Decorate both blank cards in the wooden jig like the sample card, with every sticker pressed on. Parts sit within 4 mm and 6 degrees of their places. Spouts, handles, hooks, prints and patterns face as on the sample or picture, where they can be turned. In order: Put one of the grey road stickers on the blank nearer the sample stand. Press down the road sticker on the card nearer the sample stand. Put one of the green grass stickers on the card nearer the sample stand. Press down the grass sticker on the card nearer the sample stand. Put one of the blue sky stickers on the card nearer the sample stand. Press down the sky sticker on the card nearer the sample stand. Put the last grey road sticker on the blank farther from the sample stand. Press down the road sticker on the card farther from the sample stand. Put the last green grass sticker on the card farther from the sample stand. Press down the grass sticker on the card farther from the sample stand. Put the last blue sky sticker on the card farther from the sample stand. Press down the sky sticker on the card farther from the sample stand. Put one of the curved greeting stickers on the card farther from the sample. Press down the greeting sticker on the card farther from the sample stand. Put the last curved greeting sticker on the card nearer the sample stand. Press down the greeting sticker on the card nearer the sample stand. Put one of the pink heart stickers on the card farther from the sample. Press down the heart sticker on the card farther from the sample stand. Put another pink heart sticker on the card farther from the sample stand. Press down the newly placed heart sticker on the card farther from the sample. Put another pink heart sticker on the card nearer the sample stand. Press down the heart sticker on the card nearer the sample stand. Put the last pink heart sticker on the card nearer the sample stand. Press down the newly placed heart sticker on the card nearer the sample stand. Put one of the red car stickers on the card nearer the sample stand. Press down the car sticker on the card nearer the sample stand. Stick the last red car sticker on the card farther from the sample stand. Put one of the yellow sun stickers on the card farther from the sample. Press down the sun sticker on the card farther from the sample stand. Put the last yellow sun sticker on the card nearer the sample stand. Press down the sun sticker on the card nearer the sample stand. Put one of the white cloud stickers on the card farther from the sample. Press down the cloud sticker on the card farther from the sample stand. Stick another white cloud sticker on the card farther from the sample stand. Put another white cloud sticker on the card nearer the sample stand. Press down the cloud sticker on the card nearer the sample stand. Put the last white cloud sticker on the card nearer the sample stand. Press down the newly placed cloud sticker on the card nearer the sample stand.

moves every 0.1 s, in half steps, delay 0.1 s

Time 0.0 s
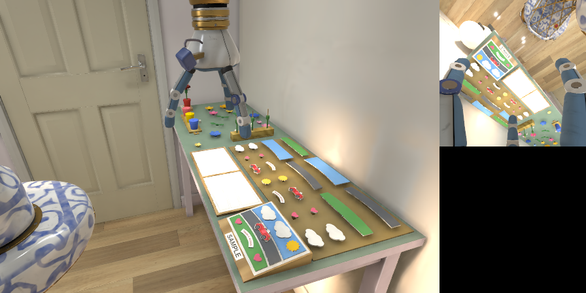C526 R497541366501600500439500579142t500418647i571541647m429541647e419462350

hold
B502502498
B508507492
B516514484
B524520475
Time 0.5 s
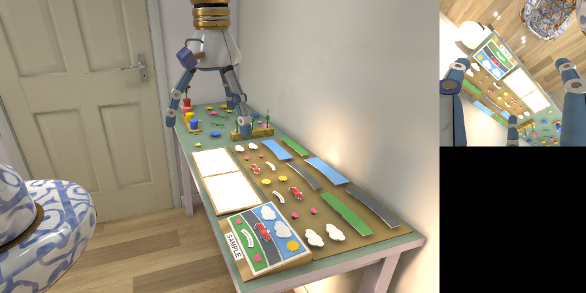C526 R498541367501600500440500580142t500418647i571541647m429541647e419462352

B531526468
B538530462
B542534458
B545536455
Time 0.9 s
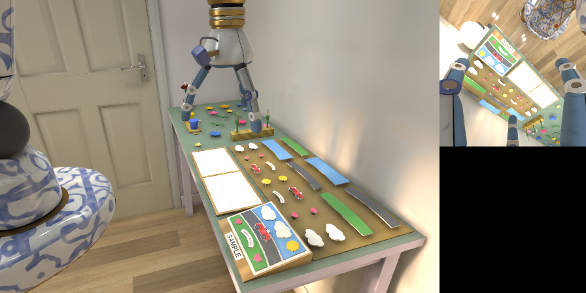C526 R505541373501600500448500585142t500418647i571541647m429541647e425462364

B547537453
B547537453
B545536455
B541534459
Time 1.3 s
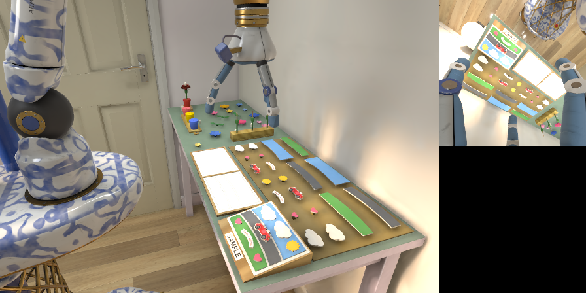C526 R516541381500600500460500591142t500418647i571541647m429541647e435462382

B536530463
B530525469
B523519477
B515512485
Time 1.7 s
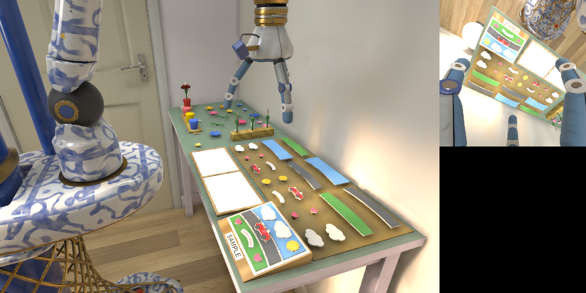C526 R524541385500600500469500595142t500418647i571541647m429541647e444462395

B506505493
hold
hold
hold
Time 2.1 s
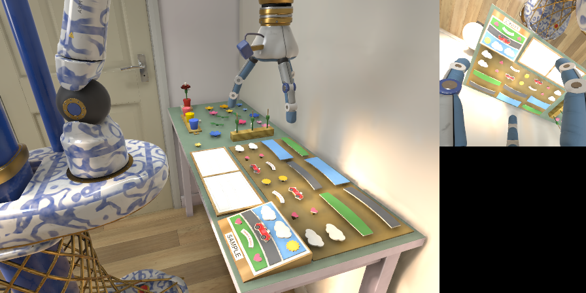C526 R526541385500600500471500596142t500418647i571541647m429541647e447462399

hold
hold
Rt500504500i498499499m495503497
Rt500506501i492495502m483510489
Rt500528507i483490505m482511488
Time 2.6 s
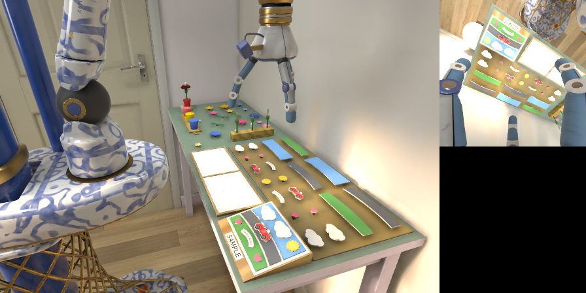C526 R526541385500600500471500596142t500420647i569540647m427542645e447462398

Rt500530506i482489504m482510486
Rt500530504i485491502m486508487
Rt500530500i490494500
Rt500530497i492495499
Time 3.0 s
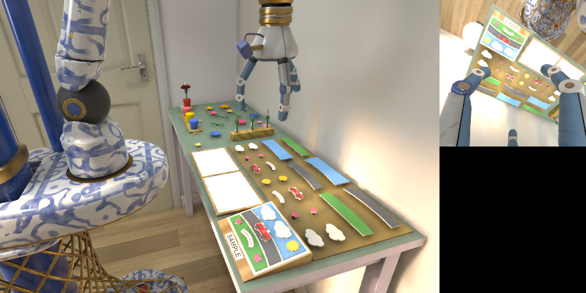C526 R526541385500600500471500596126t500454653i550529651m406554630e447462399

Rt500529495i492496499m497502497
Rt500525493i493496498
Rt500515495i493497498
Rt500506498i494497498
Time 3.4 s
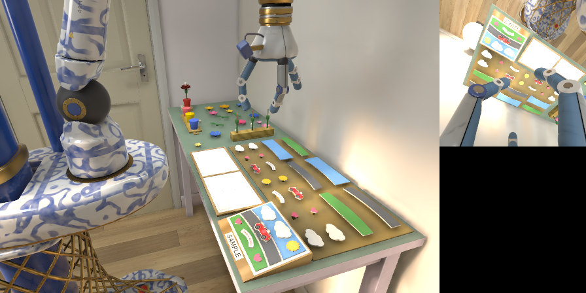C526 R526541385500600500471500596097t500489648i541524649m404556628e447462399

Ri496498498
R500500500500502500500
R504506503500516498500
R507512505500530498500
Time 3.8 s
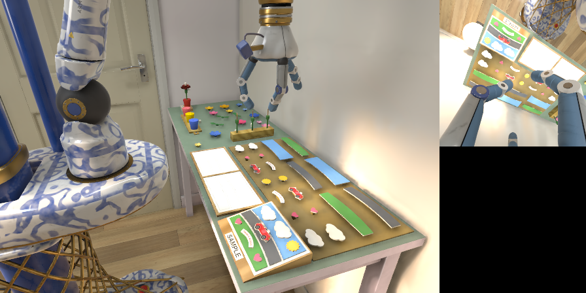C526 R526541385501600500472500596091t500492647i536521647m404556628e447462399

R511520508500538498500
R516526513501540496500
R519532519499540496500
R523536524499540496500
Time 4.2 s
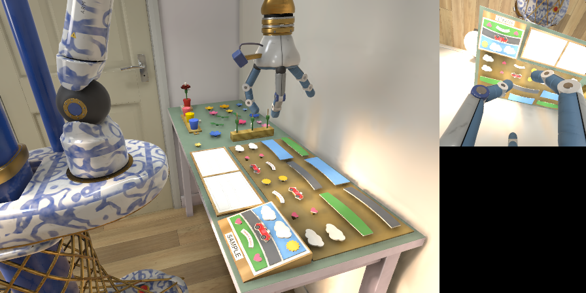C526 R529546388503600500499500600091t500492647i536521647m404556628e449462399

R525540524501540496500
R524540526501538496500
R523542526501538496500
R522542528501540496500
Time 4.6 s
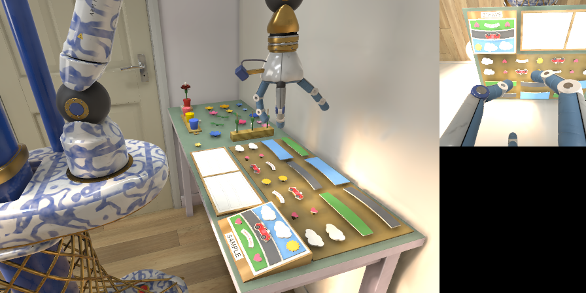C526 R534554393505600498528500596091t500492647i536521647m404556628e454464402

R523542526501540496500
R523540526499538496500
R522540528499538496500
R524540528501540496500
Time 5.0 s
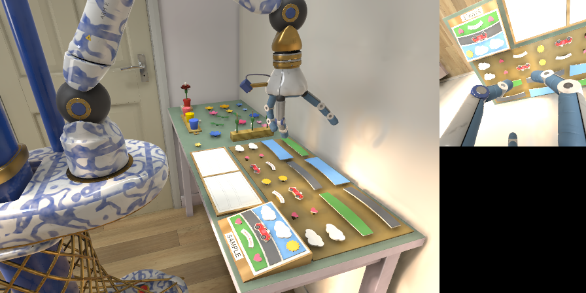C526 R539563398507600496554500584091t500492647i536521647m404556628e460467405

R522542528501540496500
R522542528501540496500
R522540530501538496500
R522540530501538496500
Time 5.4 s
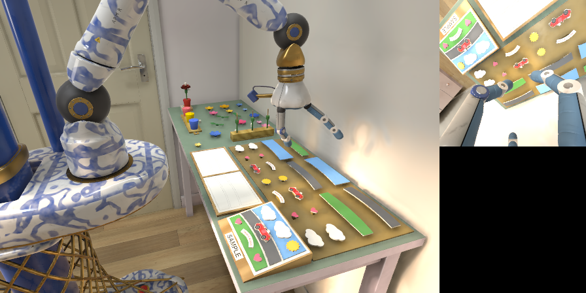C526 R543572404508600495576498565091t500492647i536521647m404556628e466471410

R522542530501540496500
R522542530499540496500
R522542531499538496500
R522542531501538496500
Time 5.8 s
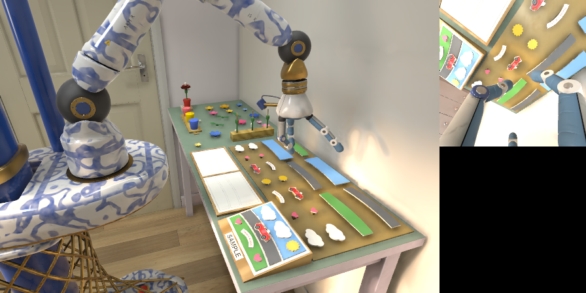C526 R548581410508599492591496541091t500492647i536521647m404556628e472477417

R522542531501538496500
R522542531501540496500
R522542531501540496500
R522542531501538496500
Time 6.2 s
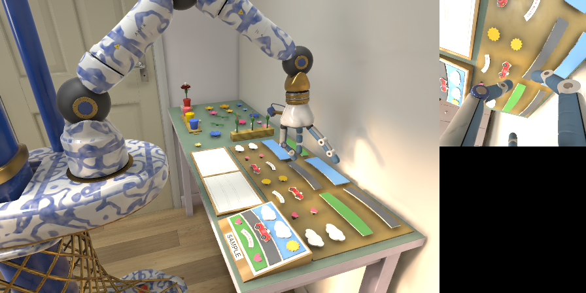C526 R553590417508599490599494513091t500492647i536521647m404556628e478484424

R522542531499538496500
R521542533499538496500
R521542533501538496500
R522542531501540494500
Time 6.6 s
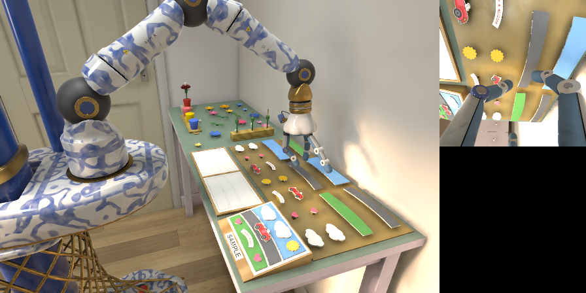C526 R557599424507599487599492485091t500492647i536521647m404556628e483494431

R517538525501540494500
R511534522501538496500
R506528515501538496500
R503522510501536496500
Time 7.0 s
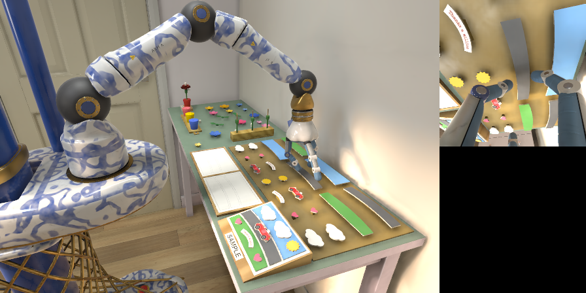C526 R561607429505599486590489458091t500492647i536521647m404556628e486503436

R499512506500524498500e500516516
Re498510512
hold
hold
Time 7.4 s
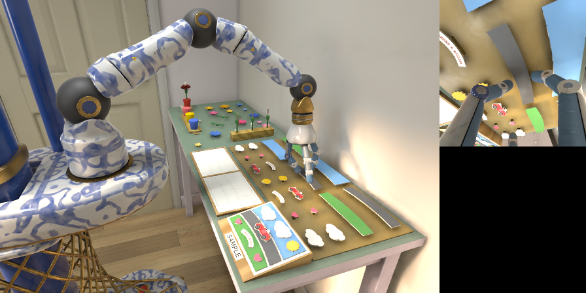C526 R561609430505599485583488445091t500492647i536521647m404556628e487507440

R503510496498498498500
R503522494499498496500
R503522496
R502512498
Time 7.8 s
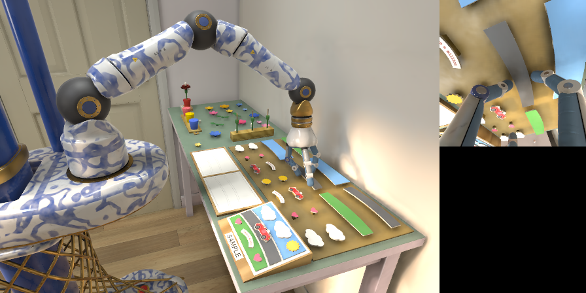C526 R561612430506599485583486446091t500492647i536521647m404556628e487508440

hold
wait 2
Ri496498500
hold
Ri496498500
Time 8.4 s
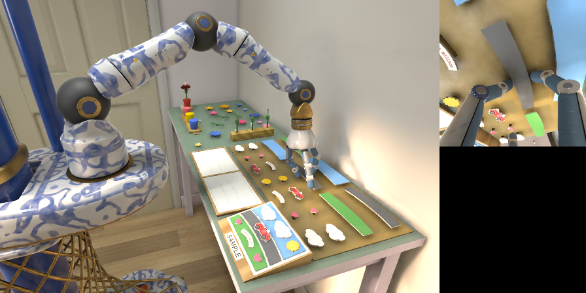C526 R561613430507599485583486446090t500492647i535520647m404556628e487509440

Ri496498500
Ri496497500
hold
Ri496496499
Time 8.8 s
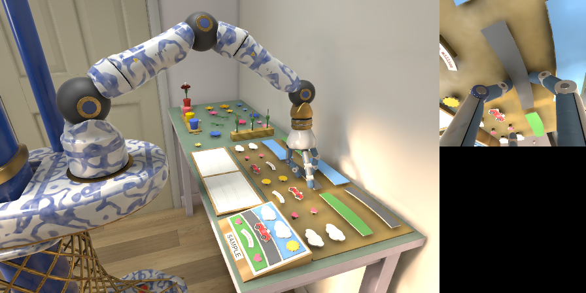C526 R561613430507599485583486446088t500492647i532519647m404556628e487509440

Ri496496499
hold
R500500500i495497499
Rt500501499
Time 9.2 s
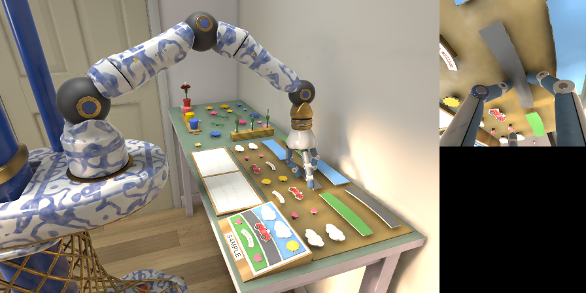C526 R561613430507599485583486446086t500491647i530516647m404556628e487509440

Rt500502499i496499499
Rt500501500i501502500m499500499
Rt500501500
hold
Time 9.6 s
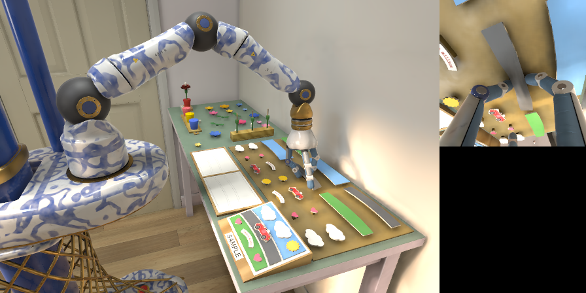C526 R561613430507599485583486446085t500492647i528517646m404555628e487509440

Ri501501500m499500499
Rt500499500i501500500
Ri500499500m500501499
Rt500498501m500501500
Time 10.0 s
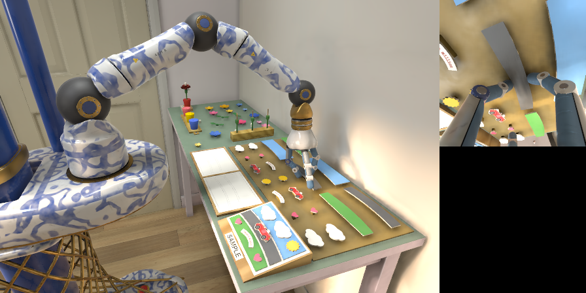C526 R561613430507599485583486446086t500492647i530518646m404555629e487509440

hold
R500496500t500501500
R500492500m499501498
R500484500t500503498m498501498
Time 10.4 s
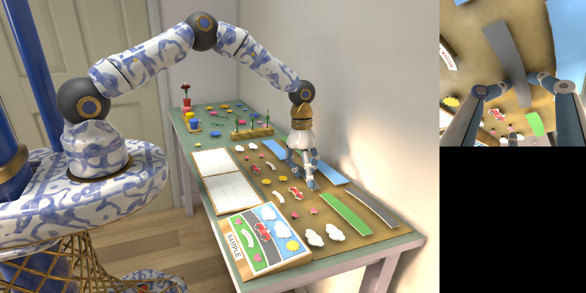C526 R561612430507599485583486446087t500491647i530517646m404556628e487509440

R500480500t500502499
Rm499500499
Rm499500500
R500500498t500499501
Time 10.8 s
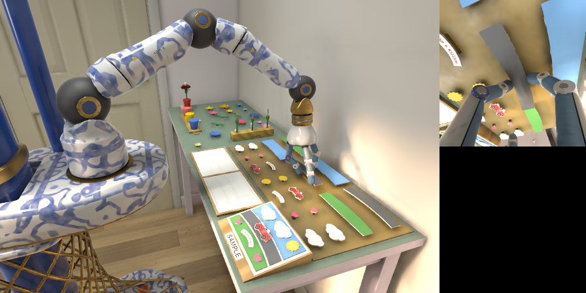C526 R561610430507599485583486446087t500493646i530517647m403556627e487507440

hold
Rt500499500m499500499
hold
R494490499m500500499
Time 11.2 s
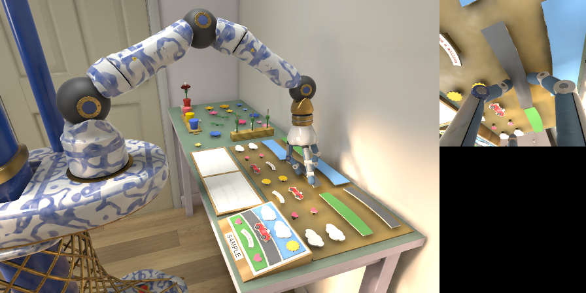C526 R561610429507599485583486446089t500491647i530517646m402556627e487507440

R484472496
R461464490t500501499m500501499
R428470481t500501500m499501499
R403482474m499501499
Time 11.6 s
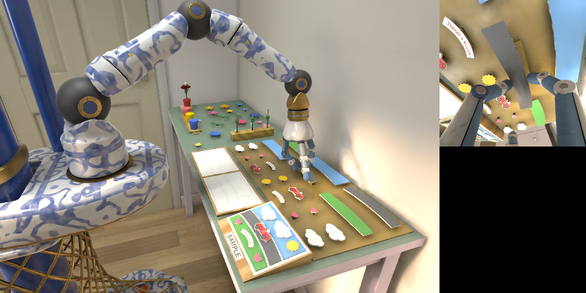C526 R556604428507599485583486446086t500491646i530517647m405555630e484502440

R393490470t500501500m499500499
R392496468500502502500
R391500470m499500499
R391500470m500500499
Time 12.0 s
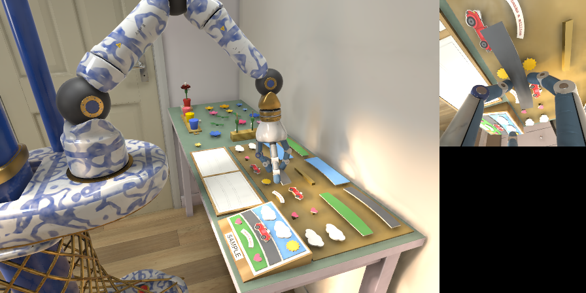C526 R534603422507599485583486446086t500492647i530517647m405555630e472487439

R391498470
R392502468m500500499
R393508470m499501498
R413518475498502502500
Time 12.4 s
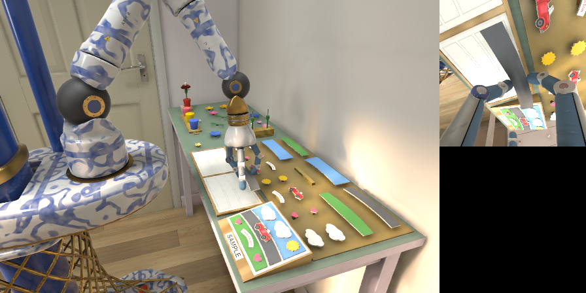C526 R511603415507599485583486446086t500492647i530517647m405555629e461477434

R443530486
R473532492
R490518497
hold
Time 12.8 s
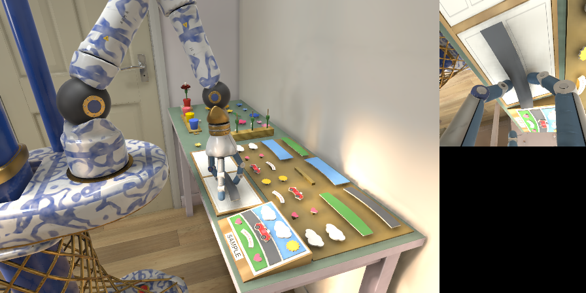C526 R501609413506599484583486445085t500492647i530517647m406554630e460475433

hold
hold
hold
R500508500
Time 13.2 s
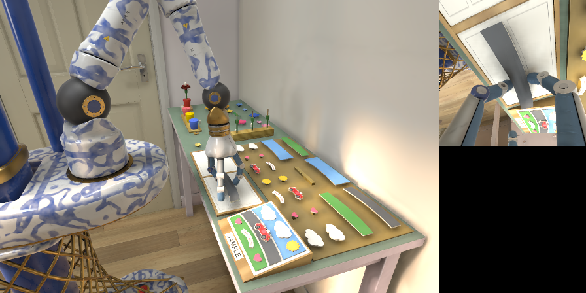C526 R501609413506599485583486445085t500492647i530517646m406554630e460475433

R500518500502500500500
R502518502
R500512500
hold
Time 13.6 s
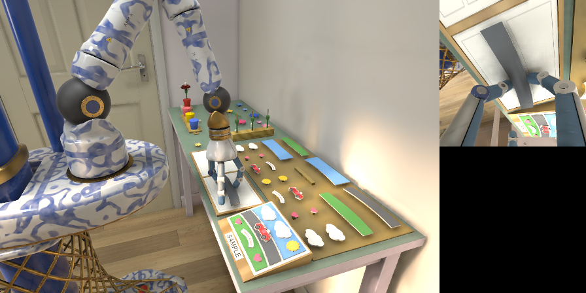C526 R501612413506599485583487445085t500492647i530517646m406554630e463477433

hold
hold
R500500500i502501500m499500499
Rt500499500
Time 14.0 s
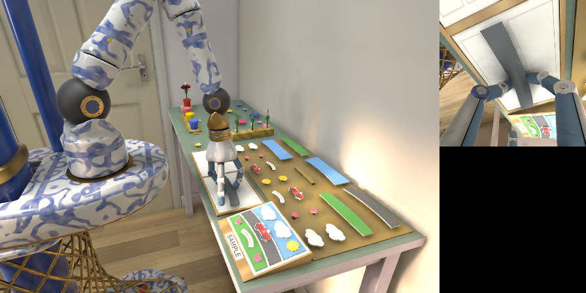C526 R501612413506599485583487445085t500492647i530517647m406554630e464477433

hold
Ri502501500m500500499
Rt500501500
Rm500501500
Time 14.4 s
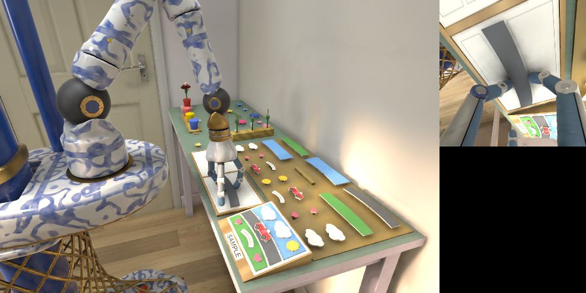C526 R501612413506599485583487445086t500491647i533519647m408553632e464477433

Ri502501500m500501500
hold
Rm499500499
Ri502501500
Rm499500499
Ri502501500
R498498500500500502500i508505500m495503496
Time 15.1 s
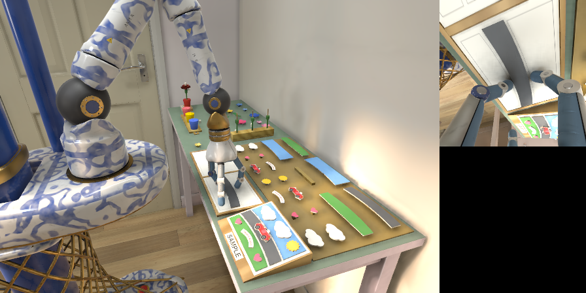C526 R501612413506599485583487445087t500492647i536520647m408553631e464477433

R488488496497500506500
R477478493496500512500m495503496
R467482489496500516500
R466496487493500517500
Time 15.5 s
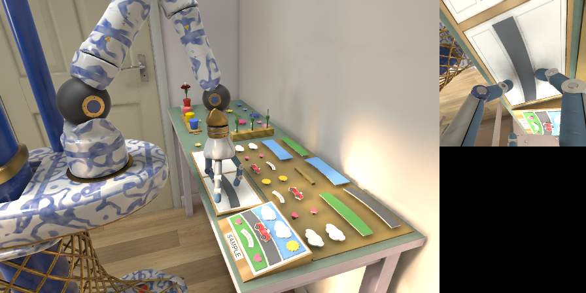C526 R497610412501599484583490446097t500492647i543525647m403556627e461476433

R477510493
R490516499i501500500
R498512500500500502500
R498506502i502499501
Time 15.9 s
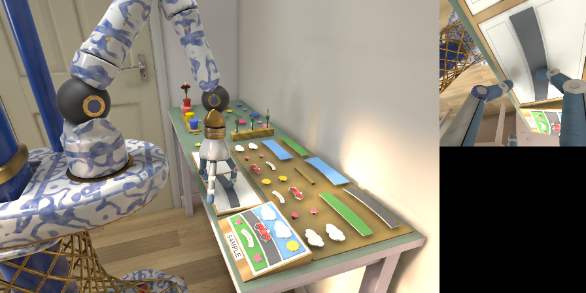C526 R493611411496598482584494446098t500492647i543526646m402556627e461477435

R493494519i503499503
R484484540i504497503
R479490560
R477502563i499500500
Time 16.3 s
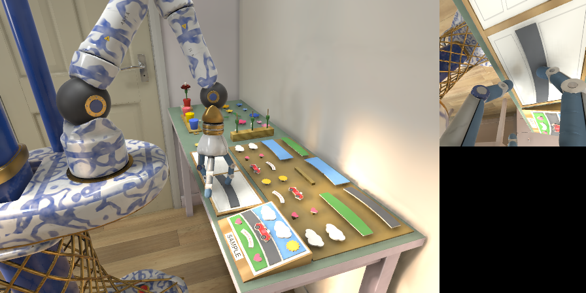C526 R491609416495598481584494446099t500492647i546524648m402556627e458476437

R486514540i498501499
R494516515
R500512502i499501499
R501506494i500501499
